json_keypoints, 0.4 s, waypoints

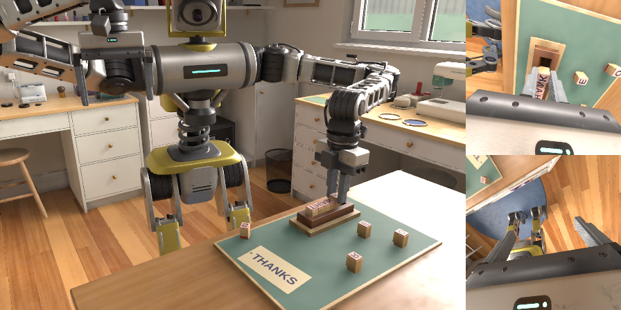R 289 -234 1162, 0 0 -100, 0 -100 0, 110. L 418 206 925, -1 0 -100, 98 20 0, 21. Base. Camera 1034 -283 1314, -87 33 -36, 36 93 -1
{"right": {"points": [288.8, -234.4, 1282.4, 288.9, -169.2, 1162.5, 288.8, -299.2, 1162.3]}, "left": {"points": [418.1, 205.4, 1044.5, 437.5, 209.6, 924.4, 397.5, 201.6, 924.6]}, "base": [0.0, 0.0, 0.000]}

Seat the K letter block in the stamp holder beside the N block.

{"right": {"points": [289.3, -234.0, 1282.2, 289.4, -168.8, 1162.3, 289.2, -298.8, 1162.1]}, "left": {"points": [416.7, 205.9, 1034.6, 427.1, 207.7, 914.6, 407.5, 203.7, 914.5]}}
